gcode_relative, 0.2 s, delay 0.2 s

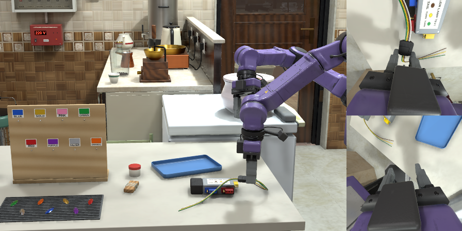R 502 -72 986, 3 44 -90, 80 -55 -24, 58. L 501 246 870, 0 0 -100, -13 -99 0, 32. Camera 633 1769 1456, 7 -97 -25, -100 -7 0

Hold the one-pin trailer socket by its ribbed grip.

T1 G91 G1 X-2.4 Y36.9 Z-9.9 A4.6 B-3.5 C10.4 S58.0
T2 G91 G1 X-10.6 Y-7.4 Z3.7 A0.0 B-0.1 C-12.5 S0.0
